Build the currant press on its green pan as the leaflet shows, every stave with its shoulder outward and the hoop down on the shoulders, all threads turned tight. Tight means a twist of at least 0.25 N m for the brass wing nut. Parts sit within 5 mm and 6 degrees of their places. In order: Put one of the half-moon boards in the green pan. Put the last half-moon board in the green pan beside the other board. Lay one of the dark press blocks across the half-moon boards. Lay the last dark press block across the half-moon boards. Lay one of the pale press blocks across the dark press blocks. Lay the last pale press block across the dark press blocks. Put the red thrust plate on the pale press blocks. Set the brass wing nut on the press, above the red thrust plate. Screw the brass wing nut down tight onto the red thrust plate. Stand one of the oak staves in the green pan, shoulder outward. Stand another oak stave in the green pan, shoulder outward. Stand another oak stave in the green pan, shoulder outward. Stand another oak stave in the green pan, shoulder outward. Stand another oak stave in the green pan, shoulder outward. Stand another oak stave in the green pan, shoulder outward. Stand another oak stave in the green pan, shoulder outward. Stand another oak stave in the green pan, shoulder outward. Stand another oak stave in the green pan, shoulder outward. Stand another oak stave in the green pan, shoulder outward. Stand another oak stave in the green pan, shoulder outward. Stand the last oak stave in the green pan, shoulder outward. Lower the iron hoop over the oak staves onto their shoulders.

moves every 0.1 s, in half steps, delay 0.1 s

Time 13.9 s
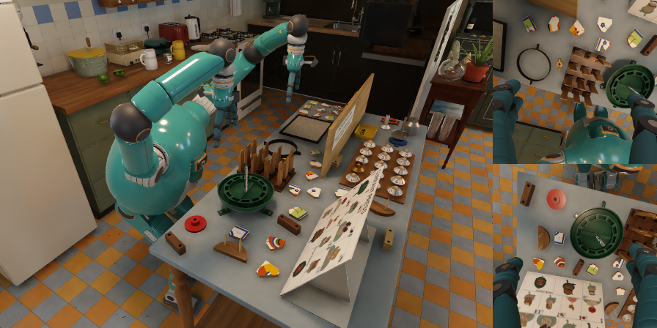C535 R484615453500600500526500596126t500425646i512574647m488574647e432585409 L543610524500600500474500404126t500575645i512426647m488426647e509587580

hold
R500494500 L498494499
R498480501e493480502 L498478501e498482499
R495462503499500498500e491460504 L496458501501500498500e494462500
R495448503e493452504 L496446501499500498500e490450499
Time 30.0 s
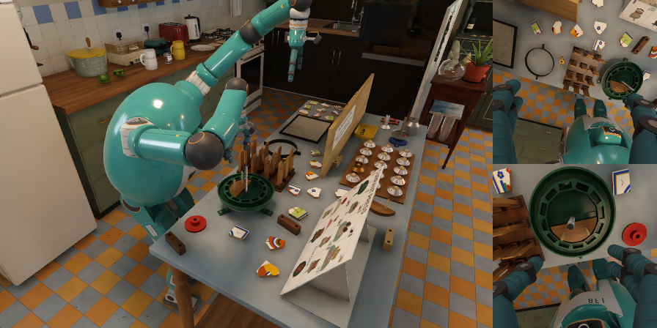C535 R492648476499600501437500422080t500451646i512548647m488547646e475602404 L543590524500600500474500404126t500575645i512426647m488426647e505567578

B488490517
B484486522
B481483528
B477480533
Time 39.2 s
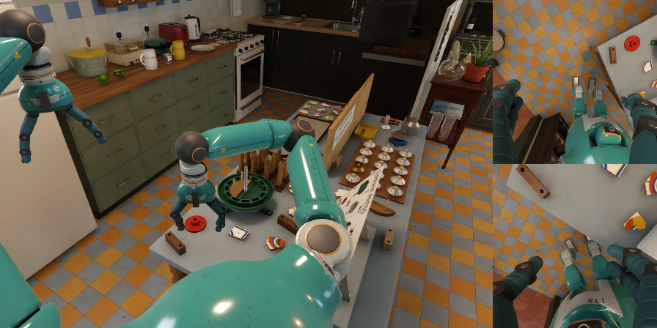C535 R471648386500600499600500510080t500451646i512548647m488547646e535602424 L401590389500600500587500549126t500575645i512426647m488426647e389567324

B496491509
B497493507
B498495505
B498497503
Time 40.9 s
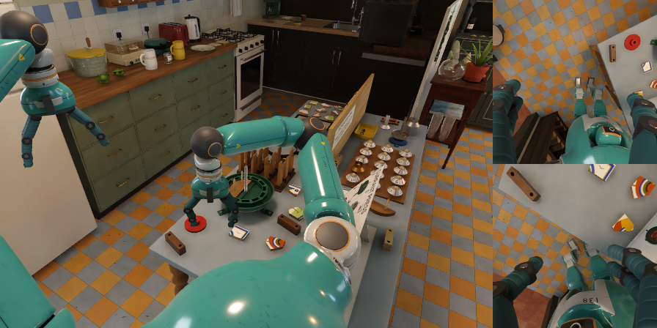C535 R481645389500600499600500508080t500451646i512548647m488547646e543601426 L404590386500600500586500551126t500575645i512426647m488426647e394567321

R595468548500518500500
R600466549501520498500
R602468550501522498500
R600470551500520500500e618488442
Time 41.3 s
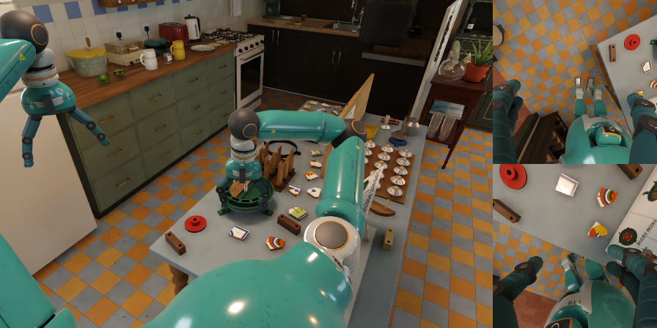C535 R501639400500600499600500493080t500451646i512548647m488547646e567600422 L404590387500600500586500551126t500575645i512426647m488426647e394567321

R602472552501520498500
R602472552501522498500
R602472552501522498500
R602476552500522500500
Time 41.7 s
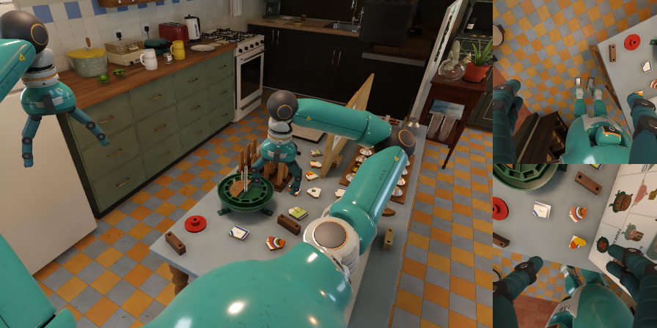C535 R523632411500600499597500477080t500451646i512548647m488547646e592598408 L404590386500600500586500551126t500575645i512426647m488426647e394567321

R604478552500520500500
R604480552501520498500
R604484552501522498500
R604488552501522498500
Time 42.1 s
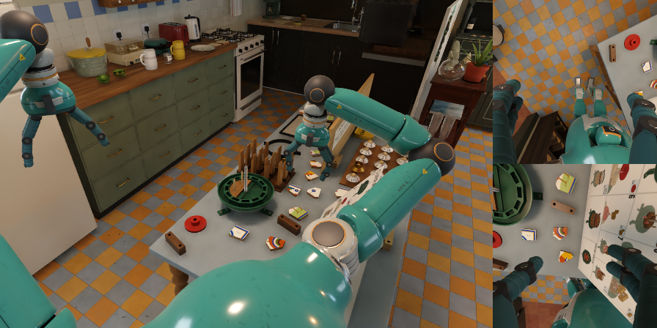C535 R549627424499600499592500460080t500451646i512548647m488547646e608597388 L404590386500600500586500551126t500575645i512426647m488426647e394567321

R604488552501522498500
R604492552501522498500
R603498554502522499500e513502477
R603502554502522499500e510504486
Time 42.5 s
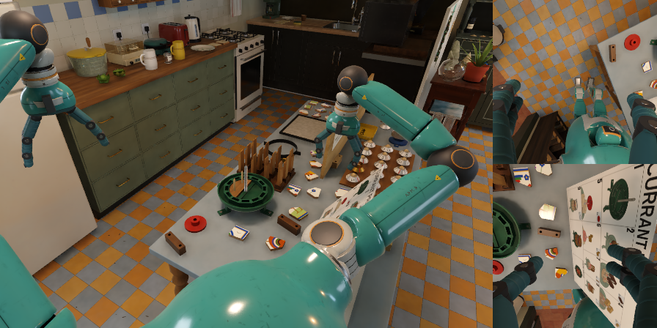C535 R572626436500600499584500446080t500451646i512548647m488547646e612596380 L404590386500600500586500551126t500575645i512426647m488426647e394567321

R603506554501522498500e504502493
R603512554501522498500
R603518554501522498500
R603518554502520499500
